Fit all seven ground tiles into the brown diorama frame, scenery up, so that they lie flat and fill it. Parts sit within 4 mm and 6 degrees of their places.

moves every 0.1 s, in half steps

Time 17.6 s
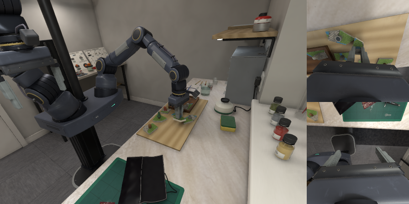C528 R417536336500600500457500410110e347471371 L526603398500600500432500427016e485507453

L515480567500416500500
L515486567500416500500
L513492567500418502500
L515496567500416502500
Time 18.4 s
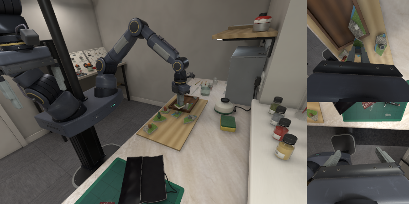C528 R417536336500600500457500410110e347471371 L533601426500600500548500412016e481496463

L512516559500428500500e503498516
L510516549500438498500e505502512
L506512534500458500500
L503506518500478500500
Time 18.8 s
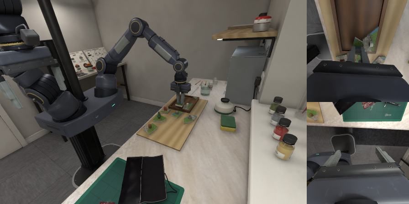C528 R417536336500600500457500410110e347471371 L535605437500600500581500442016e482496465

L501500508
hold
hold
L498498500500500500500
hold
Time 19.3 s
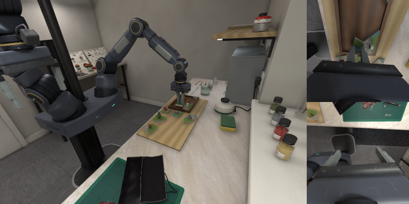C528 R417536336500600500457500410110e347471371 L535605437500600500583500445016e482496465

L498502500500498500500
L496508498
L496510498500498500500
L498508500
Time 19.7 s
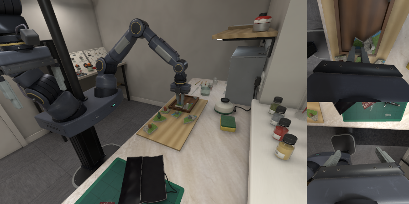C528 R417536336500600500457500410110e347471371 L535607437499600500584501446016e482497465

L500508502
L500510502
L500508498
L500506496
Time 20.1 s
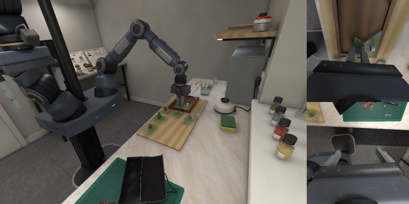C528 R417536336500600500457500410110e347471371 L535609437500600500584500446016e483498464

L498504498
L498504500
hold
hold
L498502500500500500518
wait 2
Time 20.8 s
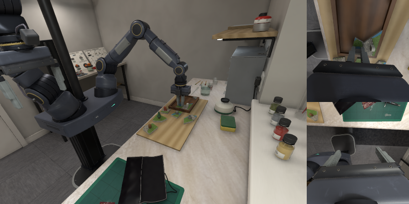C528 R417536336500600500457500410110e347471371 L535610436500600500584500446016e483499464

hold
hold
hold
L498494502
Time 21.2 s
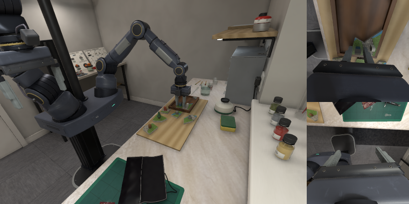C528 R417536336500600500457500410110e347471371 L535610436500600500584500446034e483499463

L498476502
L500456500
L500448500500500498500
L496452494
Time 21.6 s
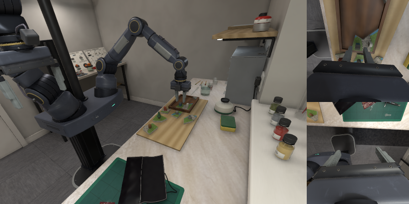C528 R417536336500600500457500410110e347471371 L535603436500600500584500446034e480495465

L486470475500504500500
L476488452500508500500
L469500430500510500500
L464500422500510500500
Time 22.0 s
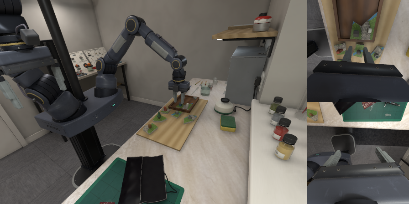C528 R417536336500600500457500410110e347471371 L530599424500600500581500441034e478493460

L472498440500508500500
L482498467500506500500
L491500487
hold
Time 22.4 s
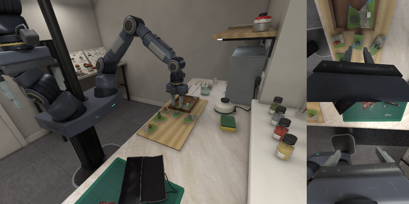C528 R417536336500600500457500410110e347471371 L526599417500600500579500438034e476494455

hold
hold
L500510502
L500524502
L498538502
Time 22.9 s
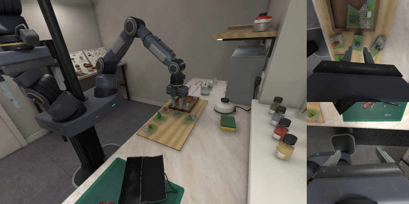C528 R417536336500600500457500410110e347471371 L527602417500600500579500438034e477495455

L498544502
L500540502
L498530502
L498518500
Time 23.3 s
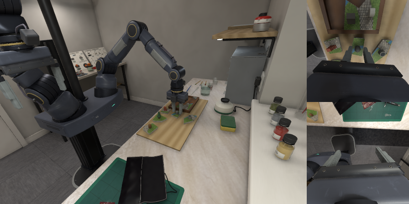C528 R417536336500600500457500410110e347471371 L527611417500600500579500438034e479500453

L498510502
hold
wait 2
L498500500498500500466
hold
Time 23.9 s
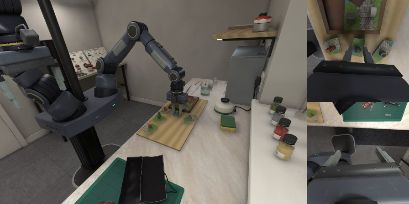C528 R417536336500600500457500410110e347471371 L526612417500600500579500438034e480500453

hold
L500498502
hold
hold
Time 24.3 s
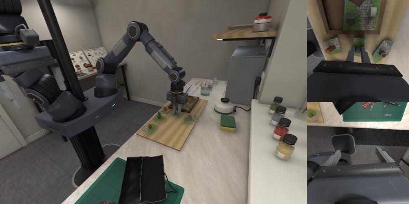C528 R417536336500600500457500410110e347471371 L527612417500600499579500438019e480500453

L498496502
L498490502500502500500
L498476504500510500500
L499458508500524500500
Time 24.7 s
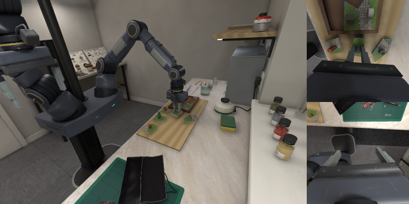C528 R417536336500600500457500410110e347471371 L527609418500600499575500434019e479499454

L499446514500542500500
L501440520500562500500
L502450524500574500500
L500468526500580500500
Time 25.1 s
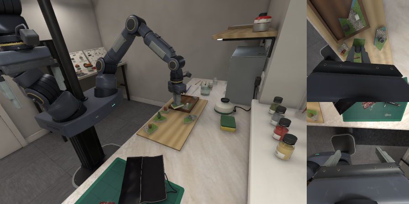C528 R417536336500600500457500410110e347471371 L527598422500600499537499407019e478493462

L500486528500582500500
L500496526500582500500
L502498526500584500500e515506541
L500498526500584500500
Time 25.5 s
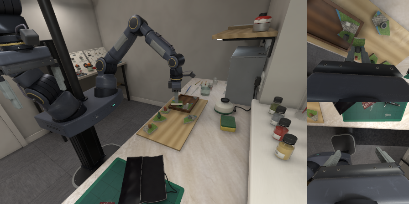C528 R417536336500600500457500410110e347471371 L527597427500600500483500401019e480493471

L500498526500582500500
L500498526500584500500
L502498526500584500500
L500498526500584500500
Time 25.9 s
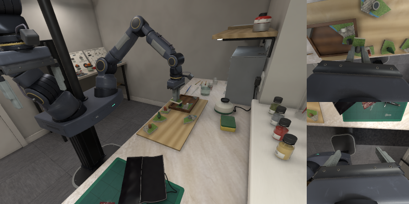C528 R417536336500600500457500410110e347471371 L528597432499600500429499429019e482494478

L500500526500586498500
L500500526500584498500
L502498526500584500500
L500498526500584500500
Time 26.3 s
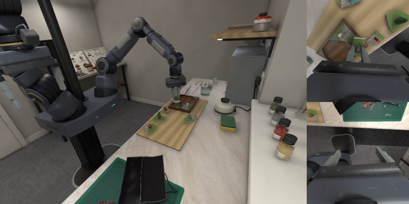C528 R417536336500600500457500410110e347471371 L528597438500600500401500484019e483495485

L500498526498582500500
L500498524500580500500
L500508522500568500500
L499524516500552500500
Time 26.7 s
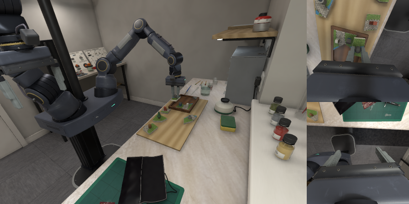C528 R417536336500600500457500410110e347471371 L528598443500600500411500545019e484497492

L499536510500532500500e517526513
L498540504500516500500
L498530502
hold
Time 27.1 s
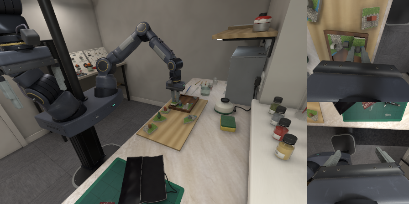C528 R417536336500600500457500410110e347471371 L528605444499600500416500555019e487502493

L500500500
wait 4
L498498500
hold
hold
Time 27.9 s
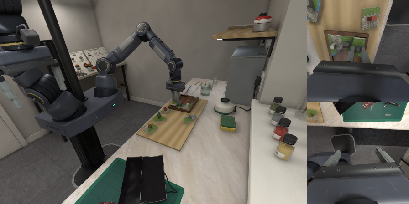C528 R417536336500600500457500410110e347471371 L528605444500600500416500554019e487502493

L498502502
L496504502
L496506502
L498508502
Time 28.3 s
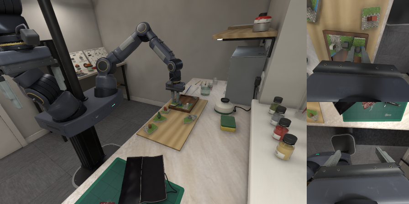C528 R417536336500600500457500410110e347471371 L528606444500600500416500554019e487502493

L500510500
L498510500
L498510500
L498510500
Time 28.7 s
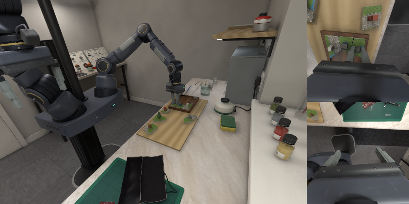C528 R417536336500600500457500410110e347471371 L528609444499600500416500554019e488503492

L498506500
hold
hold
L498500500500500500513
hold
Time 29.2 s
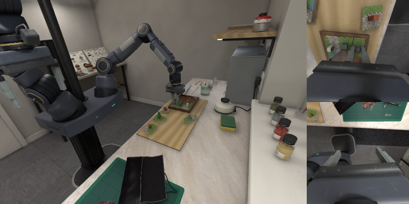C528 R417536336500600500457500410110e347471371 L528610444500600500416500554019e488504492

hold
hold
hold
hold
L500486500
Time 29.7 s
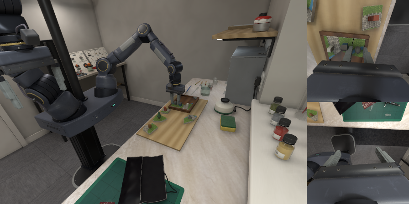C528 R417536336500600500457500410110e347471371 L528610444500600500416500554032e488504492

L500466502
L500452498500498498500
L499450492
L506460473500494500500
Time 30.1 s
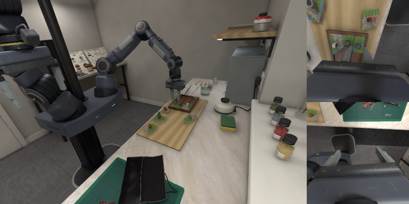C528 R417536336500600500457500410110e347471371 L528602443500600500416500554032e485499493

L516480449500486500500
L523494424500480500500
L528500410500476500500
L531498402500474500500
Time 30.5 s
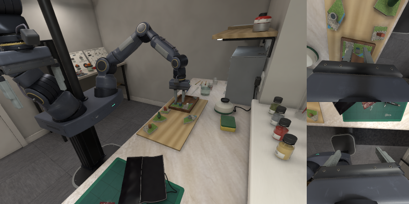C528 R417536336500600500457500410110e347471371 L533599428500600500409500542032e489504481

L531498402500474500500
L529498406498474500500
L526500420498478498500
L520498438500484498500
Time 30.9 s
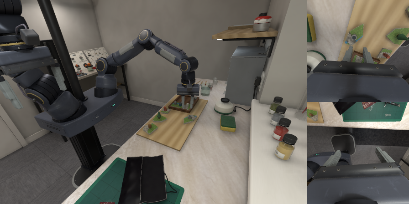C528 R417536336500600500457500410110e347471371 L540599408500600500403500524032e492513464

L510498465500490498500
L503498486
hold
L500500500500500500500
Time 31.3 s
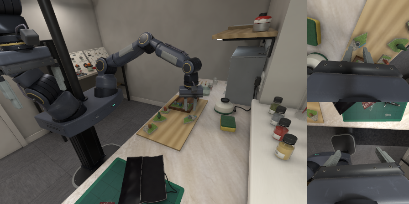C528 R417536336500600500457500410110e347471371 L541599403500600500402500520032e492516459

L500500502
hold
hold
hold
L500498504
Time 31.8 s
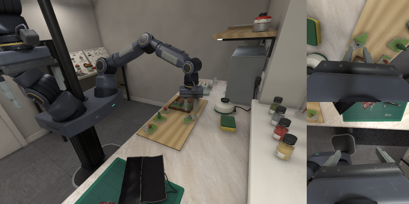C528 R417536336500600500457500410110e347471371 L542599403500600500402500520032e492516459

hold
hold
hold
L498510500
L498524500
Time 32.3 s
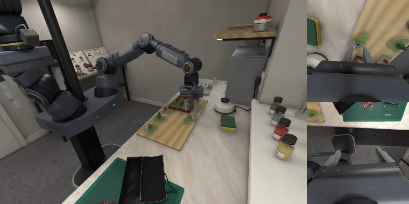C528 R417536336500600500457500410110e347471371 L542600403500600500402500520032e492516459

L498540502
L498544502
L496540502
L498530500
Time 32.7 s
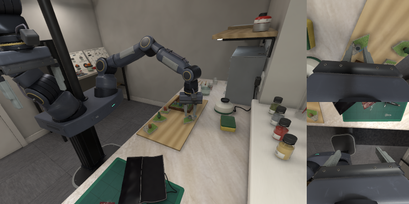C528 R417536336500600500457500410110e347471371 L542608403500600500402500520032e493521458

L498520500
L500510500
L500504502
L498500502
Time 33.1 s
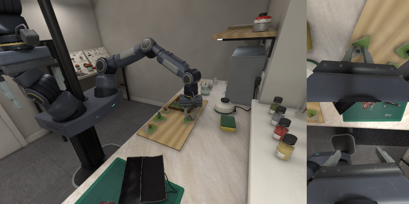C528 R417536336500600500457500410110e347471371 L542612403500600500402500520032e494523458

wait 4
L498498502500500500468
hold
hold
hold
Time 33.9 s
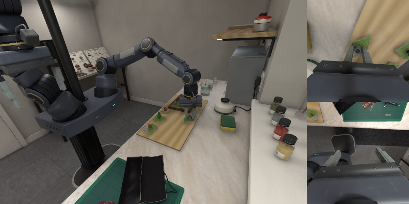C528 R417536336500600500457500410110e347471371 L541612403500600500402500520020e494522458

hold
hold
L500496502500498500500
L500490506500492500500
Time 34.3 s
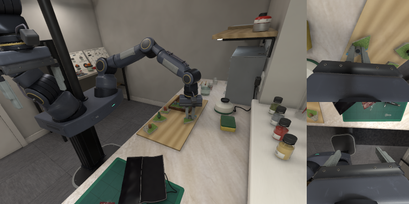C528 R417536336500600500457500410110e347471371 L542612404500600500402500518018e494522458

L501476514500478500500
L504456524500458500500
L507444536500438500500
L507440544500424502500e490460529
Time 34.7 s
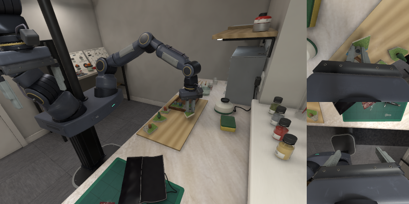C528 R417536336500600500457500410110e347471371 L543604408500600500401500489018e492516461

L505452546500420502500e492466527
L507470548500416500500e492470523
L507484548500416500500e493476519
L507494548502416500500e493482517
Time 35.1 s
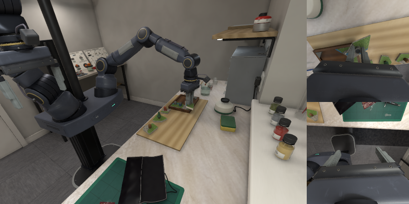C528 R417536336500600500457500410110e347471371 L545597419500600500430500428018e490509467

L507496546502416500500
L507498546500414500500
L507498546500416500500
L507500548500418500500
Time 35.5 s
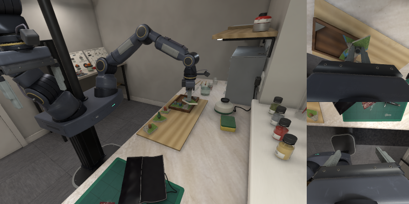C528 R417536336500600500457500410110e347471371 L546597429499600500487500401018e489505469

L507498546500418500500
L507496546500418500500
L507498548500416500500
L507498548500416500500
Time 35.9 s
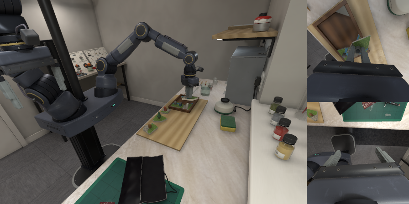C528 R417536336500600500457500410110e347471371 L548597439500600500547500412018e487502471

L507508544502422500500
L505524538502430500500
L504536528500450500500
L501538518500470498500
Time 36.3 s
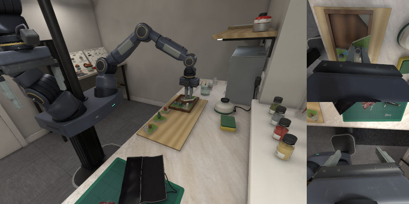C528 R417536336500600500457500410110e347471371 L550601445499600500580501440018e488503471

L501530510500486498500
hold
hold
L498498500500500500500
hold
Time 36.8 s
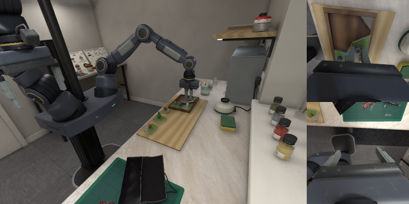C528 R417536336500600500457500410110e347471371 L550605447500600500584500445018e489504471

L496500500
L494504500500498500500
L496508500
L498510500
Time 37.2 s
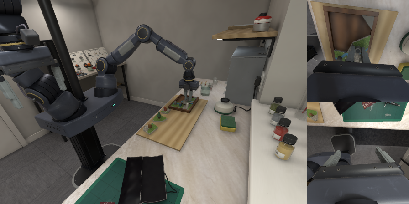C528 R417536336500600500457500410110e347471371 L549606446500600500584500446018e489505471

L498510500
L498508500
L498508500
L498506498
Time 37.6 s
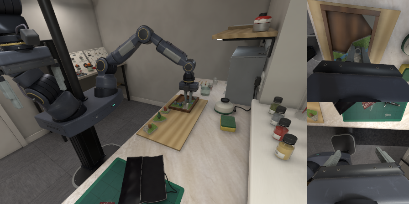C528 R417536336500600500457500410110e347471371 L549609446500600500584500446018e489506471

L498506496
L500504498
L498502500
L498502500
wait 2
L498502500500500500513
